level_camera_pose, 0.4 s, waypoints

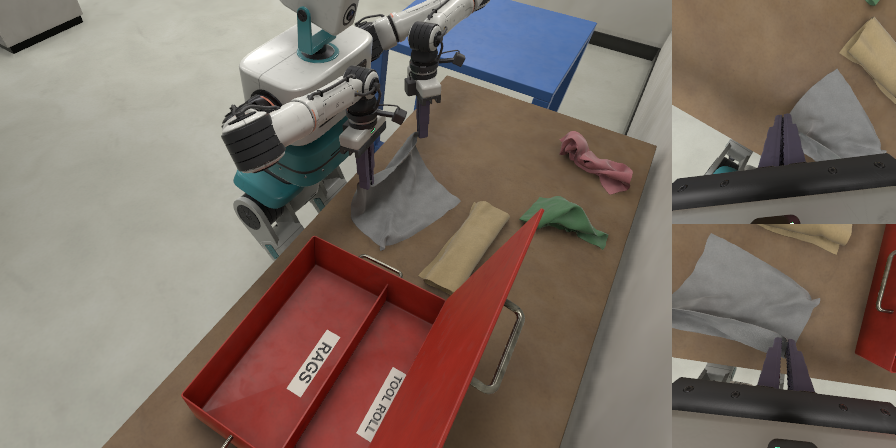R 79 779 798, 10 99 -9, -53 -2 -85, 10. L 238 778 988, 12 99 -9, 17 -11 -98, 2. Base. Camera 904, 0 76 65, 100 -1 0
R520695449510599491447498415010 L559695497512599491517489402002 B500500500

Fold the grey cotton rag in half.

R519695448510599491446498416006 L560695495511599491516490402000
